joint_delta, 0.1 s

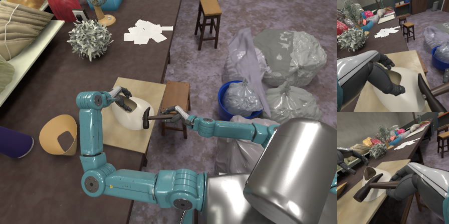R joints 93 -22 -87 74 20 -38 129, 484 380 59, -23 89 -40, 97 23 -5, 10, tips 14 33 124, 21 61 125, 4 55 123. L joints -4 76 61 95 92 -84 22, 508 544 129, 7 -42 -91, -94 -32 8, 68, tips 15 -5 124, 21 -89 125, 4 -88 125. Torso joints 43. Camera 121 248 785, 48 13 -87, 17 -98 -6

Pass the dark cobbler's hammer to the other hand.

R497502502502495503503490t506513496i500486495m500501501 L509500496522530483395501t500500500i500500500m500499500
